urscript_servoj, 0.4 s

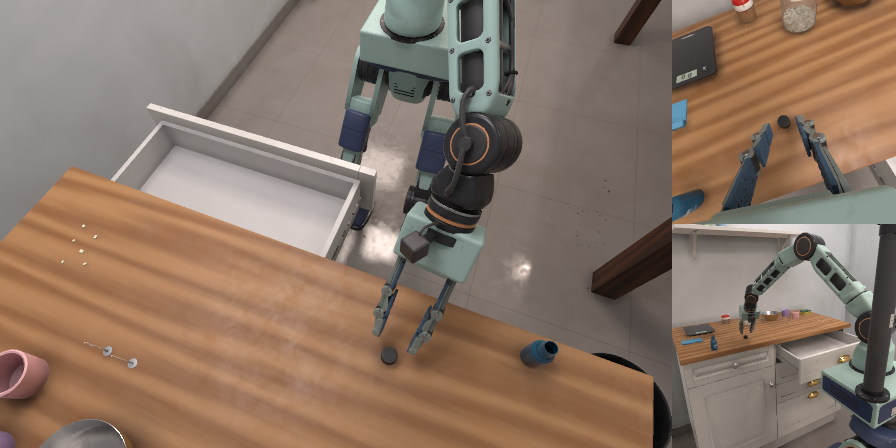R joints -19 41 5 86 -49 27 -113, 720 191 960, 60 -7 -79, -11 -99 1, 43. Torso joints 345. Camera 876 181 1514, -45 -22 -87, -38 92 -4
servoj([-0.3233, 0.7202, 0.0908, 1.5052, -0.8620, 0.4666, -1.9675])
rq_move(176)
set_torso([0.345])

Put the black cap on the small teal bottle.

servoj([-0.3193, 0.7988, 0.0797, 1.4467, -0.8779, 0.4401, -1.9629])
rq_move(179)
